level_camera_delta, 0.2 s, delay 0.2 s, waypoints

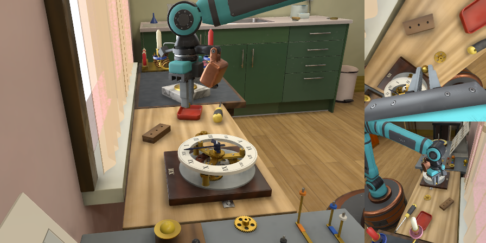R 7 284 806, 0 100 -1, 49 0 87, 16. Camera 417, -1 39 92, 100 3 0

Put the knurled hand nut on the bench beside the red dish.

R460510610501519500484
